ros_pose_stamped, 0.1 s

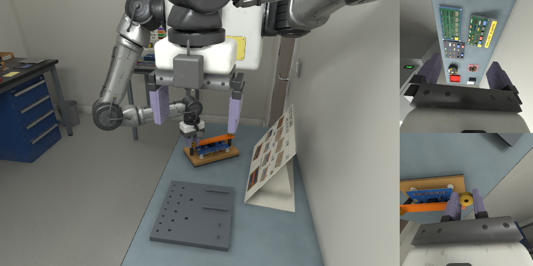R -33 -100 146, 0 1 -100, 69 -73 0, 26. L 609 90 607, 0 0 -100, 0 100 0, 94. Base. Camera 948 179 779, -84 -21 -50, -24 97 0
right_pose: {position: {x: -0.0327, y: -0.1000, z: 0.1461}, orientation: {x: -0.929, y: -0.369, z: -0.003, w: 0.002}}
right_gripper: {position: 0.0263}
left_pose: {position: {x: 0.6094, y: 0.0897, z: 0.6068}, orientation: {x: -0.001, y: 1.000, z: 0.000, w: 0.001}}
left_gripper: {position: 0.0940}
base: {forward: 0.0000, left: 0.0000, turn_left: 0.000}

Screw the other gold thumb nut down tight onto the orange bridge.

right_pose: {position: {x: -0.0805, y: -0.1173, z: 0.1456}, orientation: {x: -0.880, y: -0.476, z: 0.000, w: 0.002}}
right_gripper: {position: 0.0178}
left_pose: {position: {x: 0.6088, y: 0.0895, z: 0.6064}, orientation: {x: 0.000, y: 1.000, z: 0.000, w: 0.000}}
